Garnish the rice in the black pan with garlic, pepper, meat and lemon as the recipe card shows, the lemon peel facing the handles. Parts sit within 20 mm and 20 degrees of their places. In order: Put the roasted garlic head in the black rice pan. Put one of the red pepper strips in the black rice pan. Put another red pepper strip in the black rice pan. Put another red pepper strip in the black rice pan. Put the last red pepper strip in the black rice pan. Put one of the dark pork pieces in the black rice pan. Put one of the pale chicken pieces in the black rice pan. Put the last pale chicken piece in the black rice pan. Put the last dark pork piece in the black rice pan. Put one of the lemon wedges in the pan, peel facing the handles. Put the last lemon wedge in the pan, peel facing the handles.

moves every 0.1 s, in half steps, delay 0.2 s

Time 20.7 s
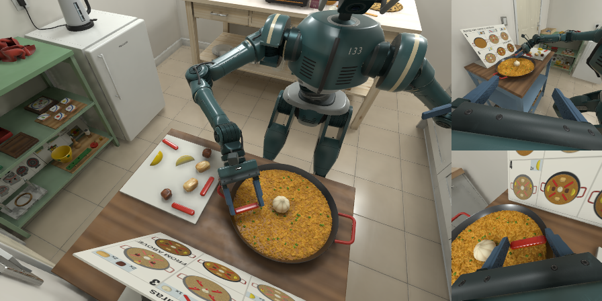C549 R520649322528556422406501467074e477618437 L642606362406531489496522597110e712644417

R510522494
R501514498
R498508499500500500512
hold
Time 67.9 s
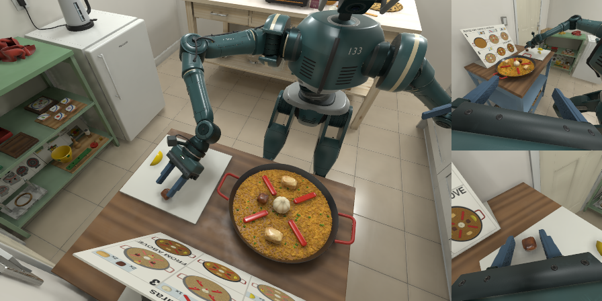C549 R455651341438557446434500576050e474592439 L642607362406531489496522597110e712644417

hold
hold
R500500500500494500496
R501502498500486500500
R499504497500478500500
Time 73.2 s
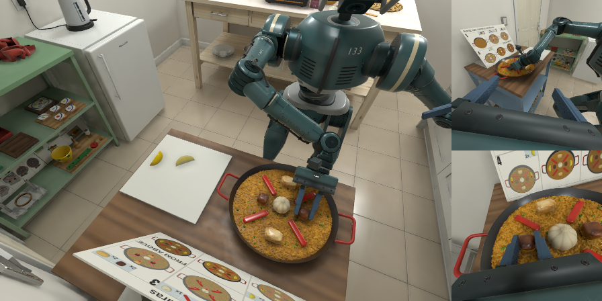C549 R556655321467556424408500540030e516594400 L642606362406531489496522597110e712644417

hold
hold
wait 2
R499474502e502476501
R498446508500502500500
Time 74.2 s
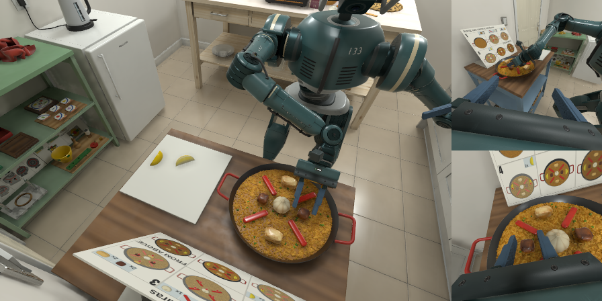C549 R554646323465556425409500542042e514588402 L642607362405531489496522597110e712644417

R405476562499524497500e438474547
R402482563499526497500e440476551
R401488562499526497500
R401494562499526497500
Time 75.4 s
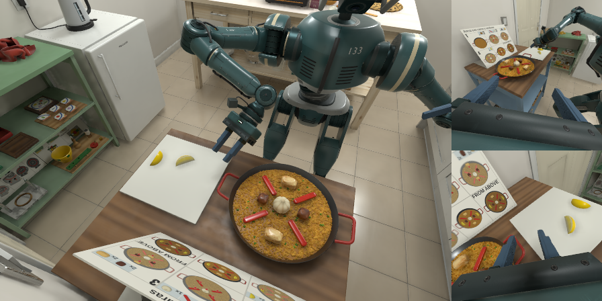C549 R494635362437558449441507581045e477581439 L642606362405531489496522597110e712644417

R407536552497522498500e477524563
R415548545498520499500e482528550
R442556528500512500500e489528526
R469554510500506500500e495522504
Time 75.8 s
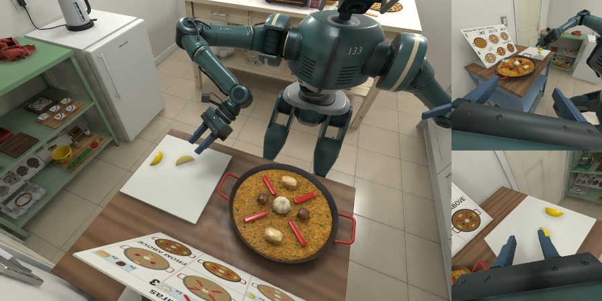C549 R474640374430558459456510589045e470585454 L642607362405531489496522597110e712644417

R487534502
hold
hold
hold
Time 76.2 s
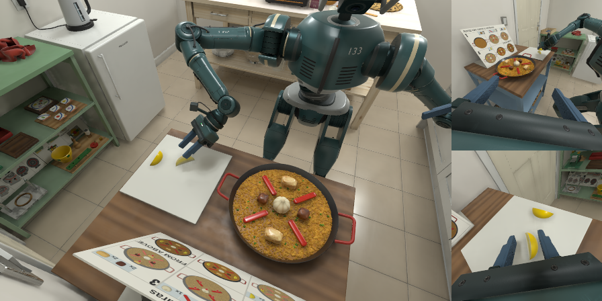C549 R465651377427558464462510592045e468590457 L642607362406531489496522597110e712644417

R493518496500496500496
R487538495500494500500
R488540497500496500496
R495528497
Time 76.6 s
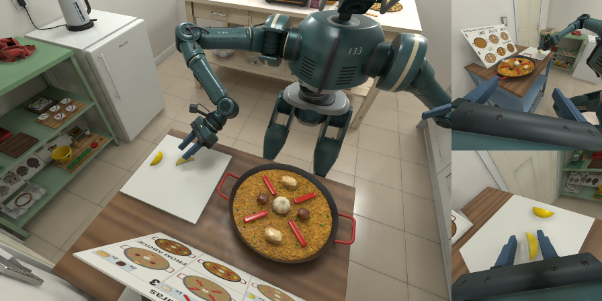C549 R464653377428558462460510591041e468591457 L642606362405531489496522597110e712644417

R499516497500498500496
hold
R499502502500500500496
hold
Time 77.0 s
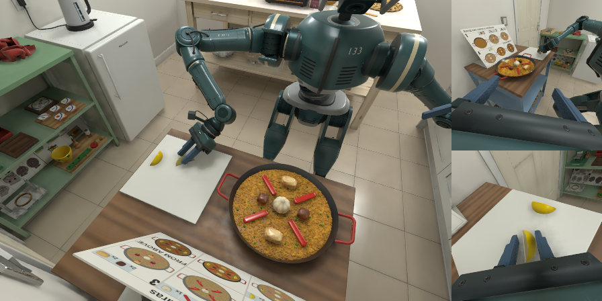C549 R463659376429558461459510591034e468593456 L642606362406531489496522597110e712644417

R500500500500500500496
hold
R500500500500500500496
hold
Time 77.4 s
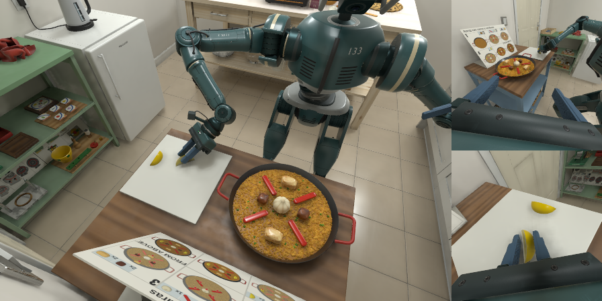C549 R463659377429558461459510591026e468594457 L642606362406531489496522597110e712644417

R500500500500500500496
hold
hold
R500500500500500500496
R500496500
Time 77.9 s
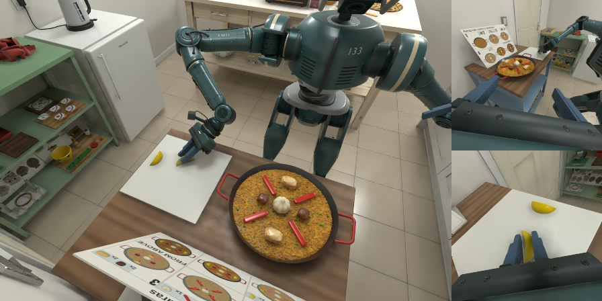C549 R463659377429558461459510591021e468594457 L642606362406531489496522597110e712644417

R500490500
R501474498
R504456498e501478505
R509446493
R512448491
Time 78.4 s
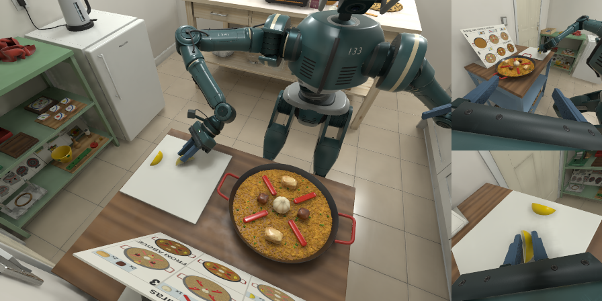C549 R463656376429558461459510591021e468593457 L642606362406531489496522597110e712644417

R509468493
hold
hold
hold
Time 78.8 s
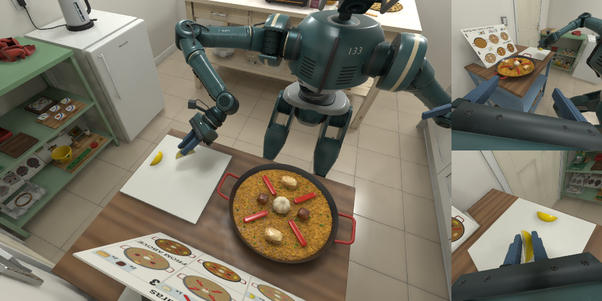C549 R465646375429558461459510591021e468588458 L642606362405531489496522597110e712644417

R514484492500496500500
R531470483500490500500
R557470466500478500500
R578480451500470500500e511482465
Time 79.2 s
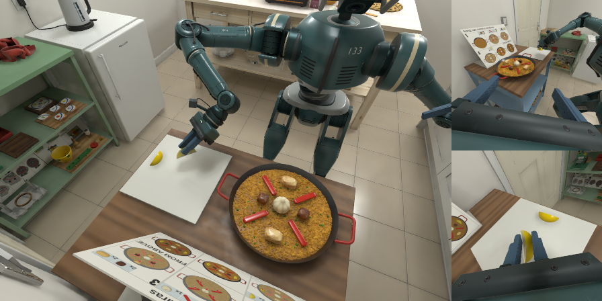C549 R466644374430558459457510590021e469588458 L642606362406531489496522597110e712644417

R587490442500466500500e516482454
R589496439500464500500e516488454
R589502439501462498500e518494453
R587506440499464497500e517498455
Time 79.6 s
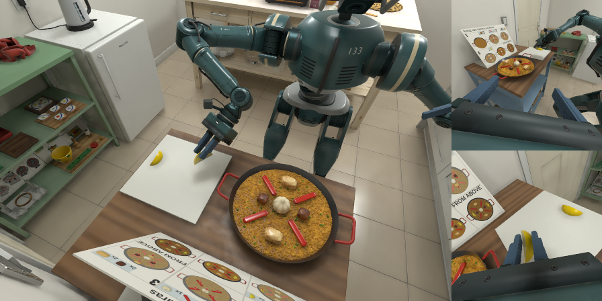C549 R483640364440558445438510578021e471585451 L642606362406531489496522597110e712644417

R587510440498464499500e522498450
R587516440500464500500
R584528440500464500500
R577536443498468499500
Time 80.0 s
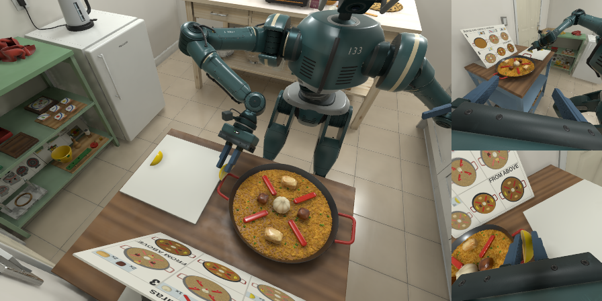C549 R502642351457559431420510559021e475584440 L642606362406531489496522597110e712644417

R554544455498476499500e522522459
R529546471500486500500
R511538486500494500500
R501526494
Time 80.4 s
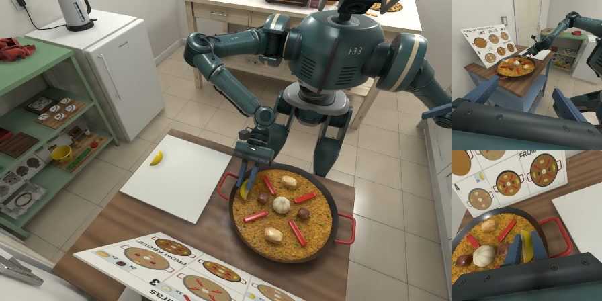C549 R516650340472559424409510541021e480588430 L642607362406531489496522597110e712644417

R498514499
R498506499500500500516
hold
hold
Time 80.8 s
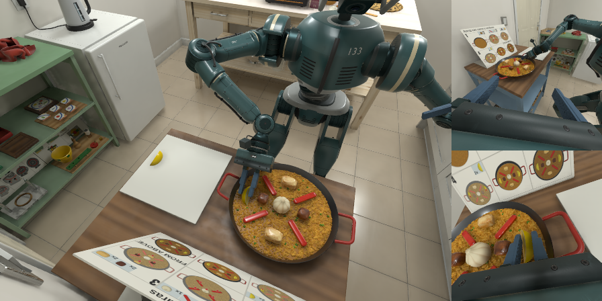C549 R516655338473558423409511540021e481591427 L642606362406531489496522597110e712644417

hold
hold
hold
hold
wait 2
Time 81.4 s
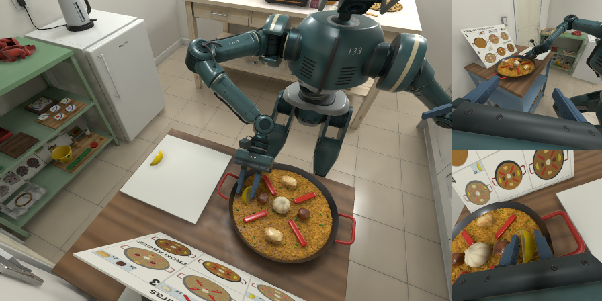C549 R516655338473559423409510540037e481592427 L642606362406531489496522597110e712644417

hold
R498474508
R490450517
R464440534501498503500e473458554
R435446548504498505508e463460578
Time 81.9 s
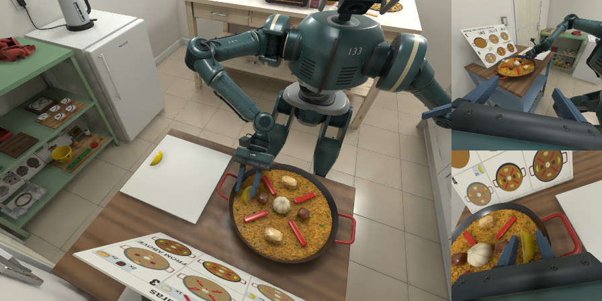C549 R516652339473559423409510540037e481591428 L642606362406531489496522597110e712644417

R416458555503496506500e459472597
R408474557503496506500
R404484557503496506500
R402488556503496506500e471530608
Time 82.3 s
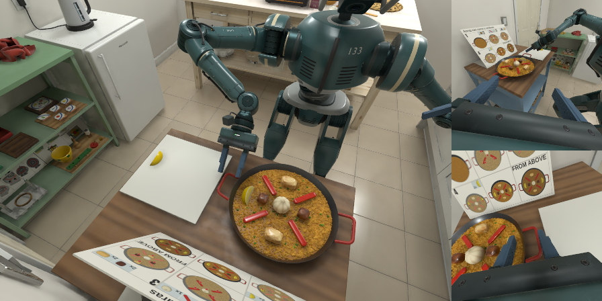C549 R502642350473559424408506538045e474583444 L642607362405531489496522597110e712644417

R402494556502496508500
R399498557502498508500
R400500555504498509500
R400502552504496509500
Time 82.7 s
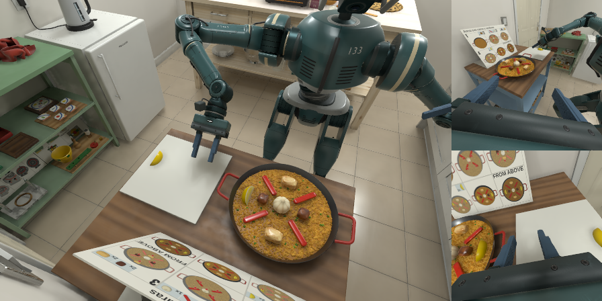C549 R481639362472559424406501535045e467588467 L642606362405531489496522597110e712644417

R400508552503496506500
R400512552503496506500
R402524549502496508500
R410534542502496508500
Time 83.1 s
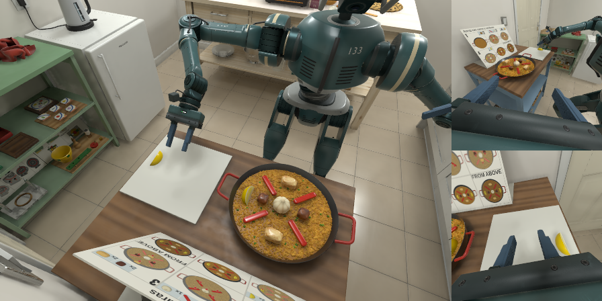C549 R459640373471559425406496533045e467594486 L642606362405531489496522597110e712644417

R435546527503498506500
R464548509
R487532499
hold
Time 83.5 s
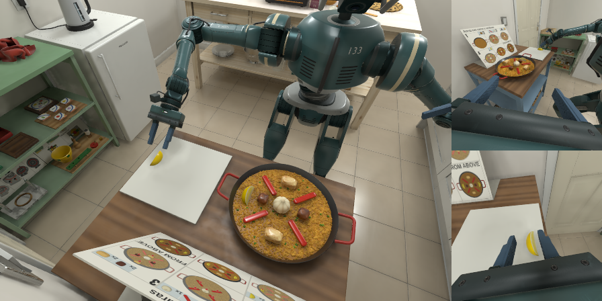C549 R443648380470559425405491530045e469598494 L642606362406531489496522597110e712644417

R500500500
hold
R500504500500500500496
R498520492
R496536486e493504477
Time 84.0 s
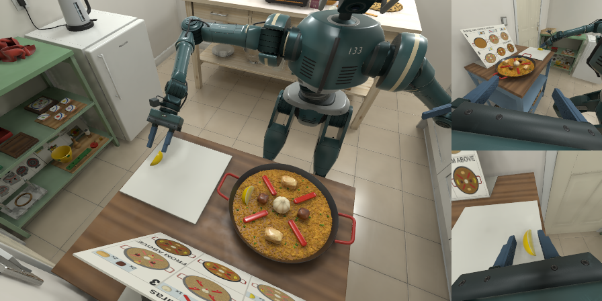C549 R442651380470559425405490530045e469598493 L642606362406531489496522597110e712644417

R497536489500498500496e493506480
R499528495e495506488
R499514497500500500496e498502492
R500508500
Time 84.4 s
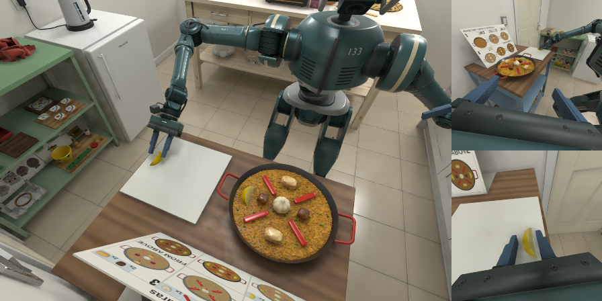C549 R441657378470559425405490530037e468599490 L642607362406531489496522597110e712644417

R500502500500500500496
hold
R499500502500500500496
hold
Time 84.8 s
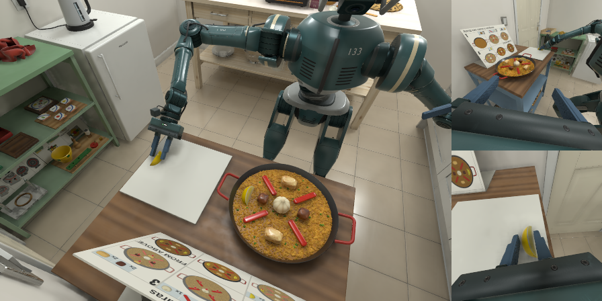C549 R441659378470559425405490530029e468599488 L642606362405531489496522597110e712644417

R500500500500500500496
hold
R500500500500500500496
hold
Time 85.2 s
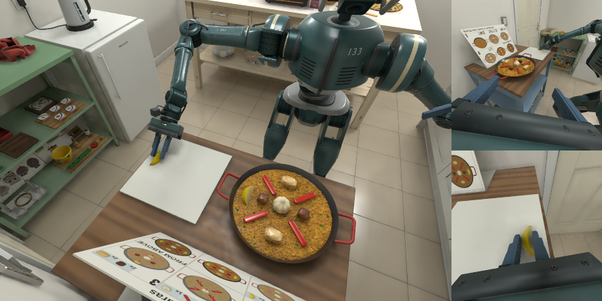C549 R441659378470559425405490530023e468599489 L642606362406531489496522597110e712644417

R500500500
hold
R500496500
R500490500
R500472500
R503456499
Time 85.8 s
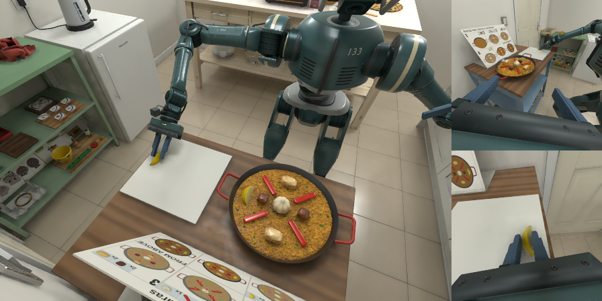C549 R441659378471559425405490530022e468599489 L642606362406531489496522597110e712644417

R510446494
R515448490
R511468493
hold
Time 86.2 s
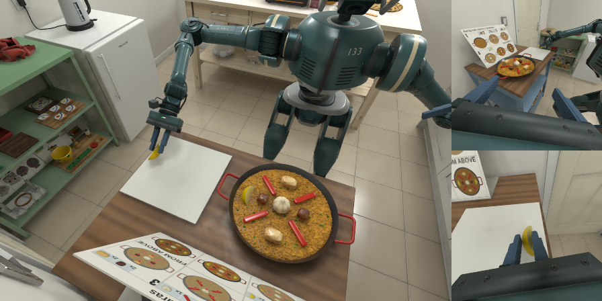C549 R443649377471559425405490530022e468599491 L642606362405531489496522597110e712644417

hold
hold
R509480501
R524460498
R553456485500502500500
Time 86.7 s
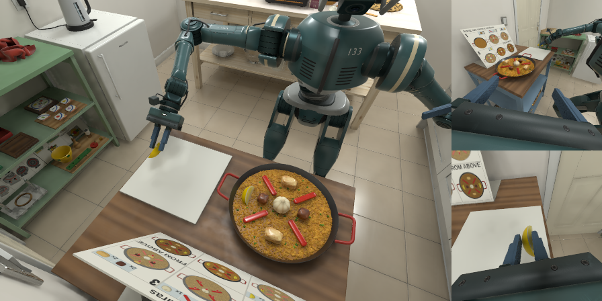C549 R444647377471559425405490530022e468598491 L642606362406531489496522597110e712644417

R580466471
R592474462500502500500
R596484459500502500500
R597490457500502500500
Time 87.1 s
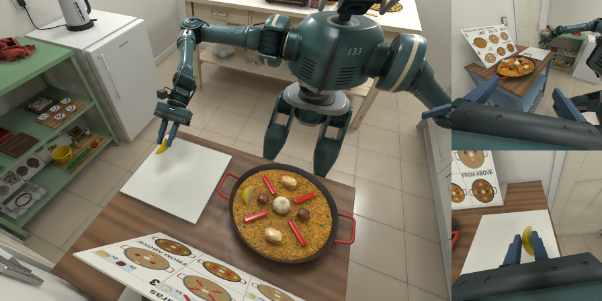C549 R454639374470559425405490531022e468597489 L642606362406531489496522597110e712644417

R596492455500502500500e496474421
R596494455e501474412
R597494457500502500500e506478406
R597498457e513480403
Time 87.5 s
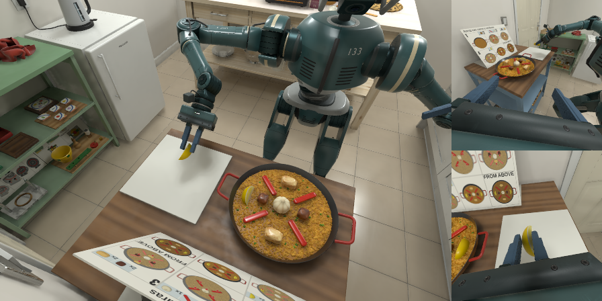C549 R475636365468559426406490532022e466593476 L642606362406531489496522597110e712644417

R595498456500502500500e519482400
R594500455500502500506e527486400
R596502455e538486397
R596504455500502500500e548488396
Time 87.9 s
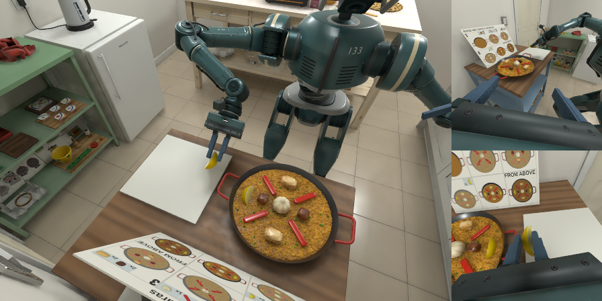C549 R495635356467559427406489534022e469588455 L642606362406531489496522597110e712644417

R596502455e555494398
R594504455500502500500e557498408
R594506455e566502411
R595508454500502500500e573504415
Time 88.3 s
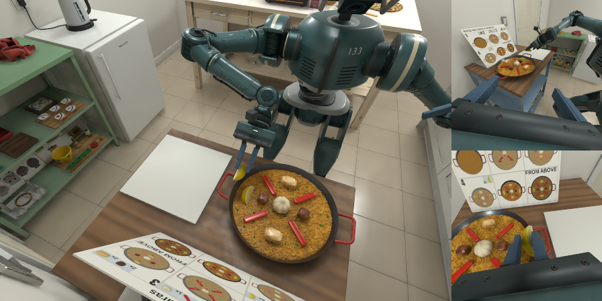C549 R516636346465559427407489535022e479586433 L642606362406531489496522597110e712644417

R596508455e579506421
R595510454498502499500e581510429
R594514455498502499500
R592518454500502500500
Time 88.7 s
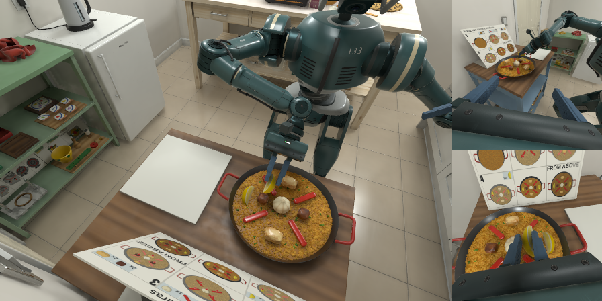C549 R536637336464559428408489537022e494587415 L642606362406531489496522597110e712644417

R591524452
R587534451
R578544455498502499500
R554550464
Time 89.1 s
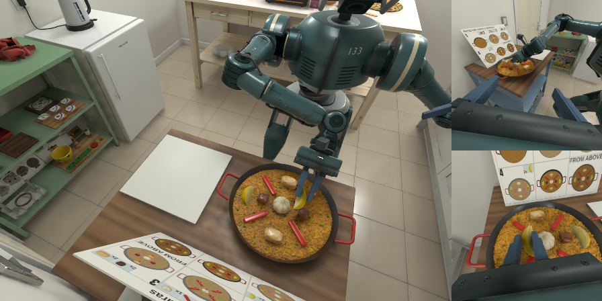C549 R556641326463559428408489539022e513591402 L642606362406531489496522597110e712644417

R529550475
R508540486
R500528493
R498514496
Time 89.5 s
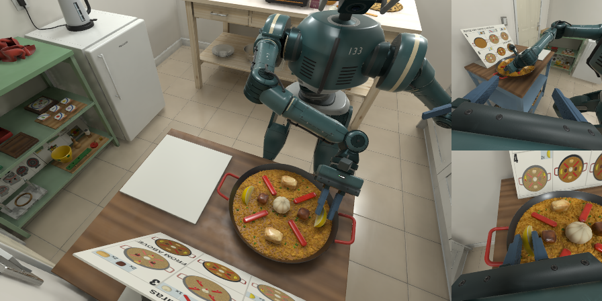C549 R569651318462559429409490540022e528599397 L642606362406531489496522597110e712644417

R498506499501500503514
hold
R500502500500500500500
hold
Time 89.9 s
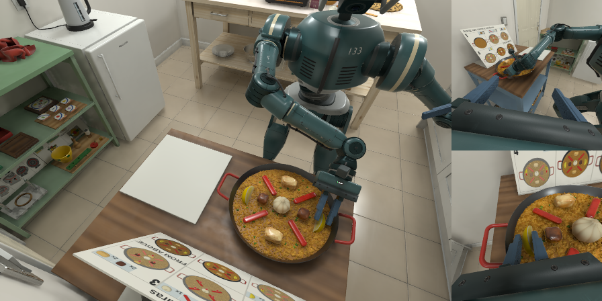C549 R569655317462558428409489540026e529602397 L642606362406531489496522597110e712644417

hold
hold
R501476505
R503448511e492462502
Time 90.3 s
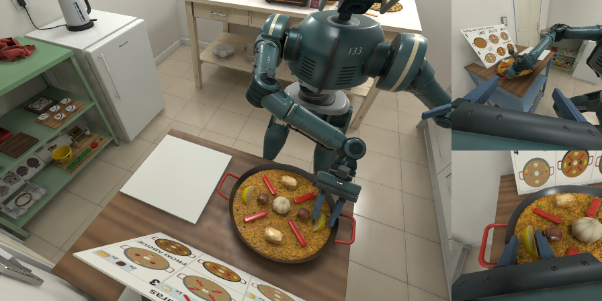C549 R569655317462558428409489540036e529602397 L642606362405531489496522597110e712644417

R503422518
R504410525500500500540
R501406538500500500540
R497408549500500500540
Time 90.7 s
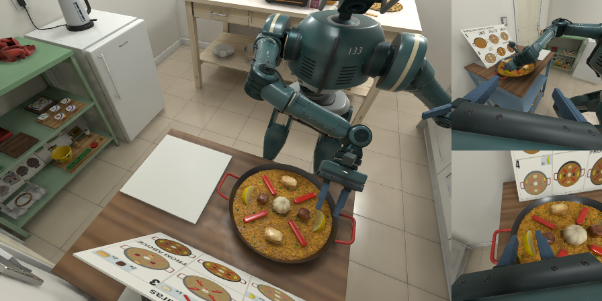C549 R569643320462558428409489540036e528595397 L642606362405531489496522597110e712644417

R488420563500500500540
R483434576500502500540
R478450585502502501540
R475464590502500501538
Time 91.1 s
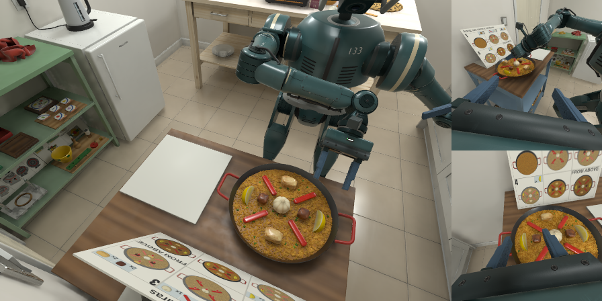C549 R568625332462558428409489539068e521584400 L642606362405531489496522597110e712644417

R476480576
R480490558
R489498531
R496500511
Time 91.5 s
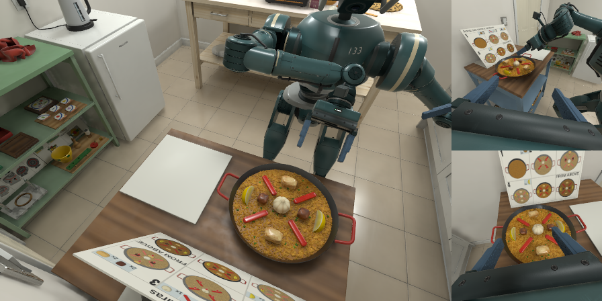C549 R563618349462558428409489539104e512578405 L642606362405531489496522597110e712644417

hold
hold
hold
hold
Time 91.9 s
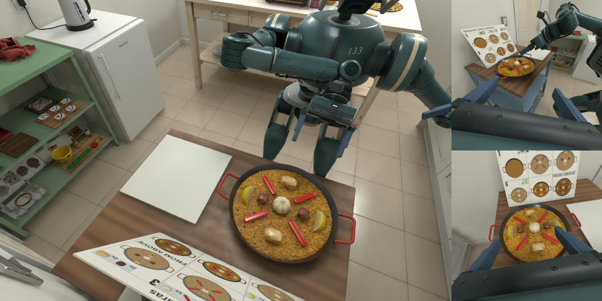C549 R562617352462558428409489539110e510578407 L642606362405531489496522597110e712644417

hold
hold
hold
hold
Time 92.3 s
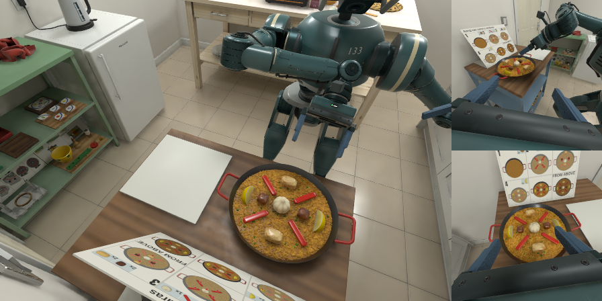C549 R562617352462558428409489539110e510578407 L642606362406531489496522597110e712644417

hold
hold
hold
hold
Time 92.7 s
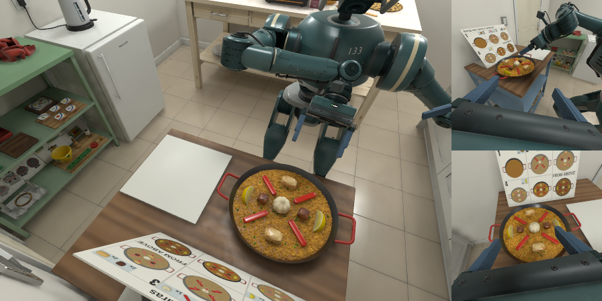C549 R562617352462558428409489539110e510578407 L642606362406531489496522597110e712644417

done
